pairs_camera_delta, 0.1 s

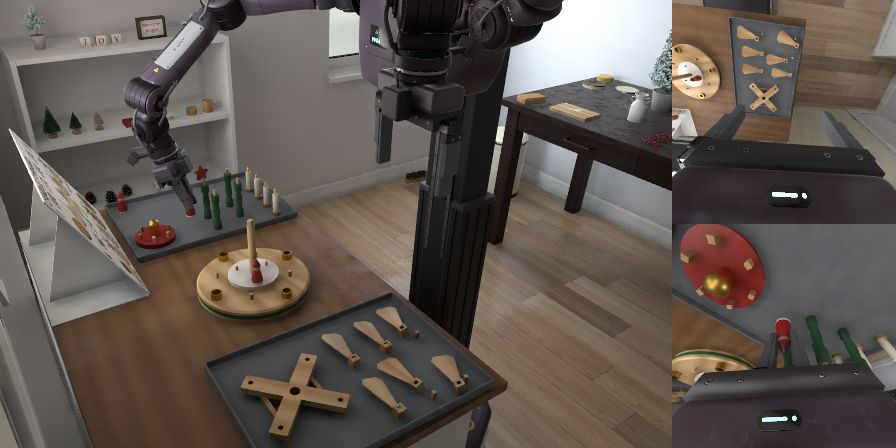R -361 -54 1423, 32 83 45, 10 -50 86, 17. L 99 -72 755, -2 87 50, 56 42 -71, 110. Base. Camera 747, 2 -87 -50

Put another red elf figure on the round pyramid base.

R: position x=+8 y=+18 z=-48 rotation rx=+0.0 ry=+0.7 rz=+0.5 grip=-17 | L: position x=+0 y=+2 z=-1 rotation rx=+0.0 ry=+0.0 rz=+0.1 | base forward=+0 left=+0 turn_left=+0.0
